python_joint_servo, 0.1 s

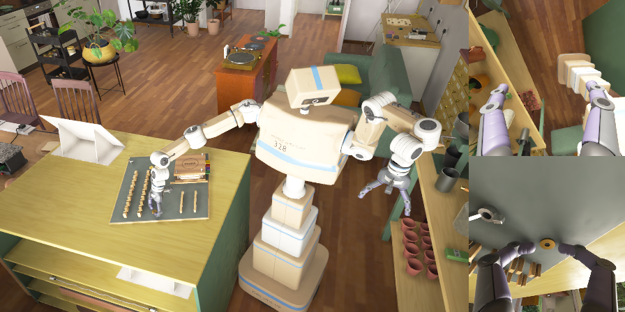R joints 70 39 -69 28 -60 -16 1, 533 -533 9, 29 -12 -95, 38 93 0, 34, tips 0 -25 130, 0 25 130. L joints 158 1 126 77 84 72 -58, 339 425 443, 0 0 -100, 0 -100 0, 126, tips 0 75 146, 0 -74 147. Torso joints 575. Base. Camera 1214 406 1241, -65 -43 -63, -54 84 -1
right.servo_j([1.214, 0.682, -1.196, 0.482, -1.046, -0.271, 0.022])
right.gripper.move(0.034)
right.move_thumb(0.000, -0.025, 0.130)
right.move_index(0.000, 0.025, 0.130)
left.servo_j([2.750, 0.016, 2.194, 1.348, 1.475, 1.256, -1.011])
left.gripper.move(0.126)
left.move_thumb(0.000, 0.075, 0.146)
left.move_index(0.000, -0.074, 0.147)
torso.move(0.575)
base.move(0.000, 0.000, 0.000)

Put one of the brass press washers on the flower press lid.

right.servo_j([1.214, 0.679, -1.197, 0.477, -1.043, -0.270, 0.020])
right.gripper.move(0.026)
right.move_thumb(0.000, -0.021, 0.130)
right.move_index(0.000, 0.021, 0.131)
left.servo_j([2.750, 0.017, 2.195, 1.347, 1.475, 1.257, -1.010])
